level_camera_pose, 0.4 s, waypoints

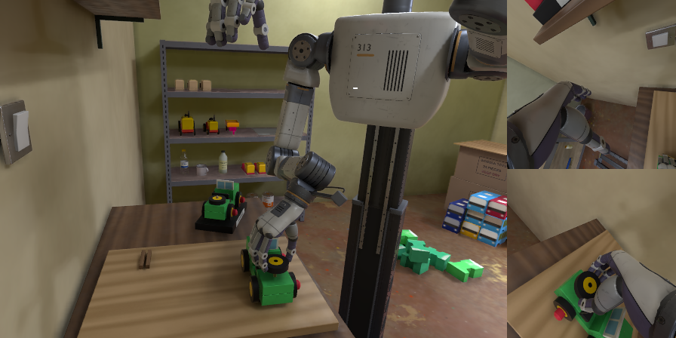R 63 421 662, -1 100 0, -85 -1 -52, 53, tips 15 11 125, 21 80 126, 3 79 125, -12 73 122, -28 74 109. L -18 -35 505, 0 100 0, 55 0 84, 96, tips 15 12 123, 21 -106 124, 4 -106 125, -13 -107 122, -28 -104 102. Base. Camera 1351, 1 30 96, 100 -3 0
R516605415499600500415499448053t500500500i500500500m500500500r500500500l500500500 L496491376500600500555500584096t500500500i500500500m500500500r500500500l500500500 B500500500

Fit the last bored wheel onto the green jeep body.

R516610416499600500415499448039t500517498i499489499m500493499
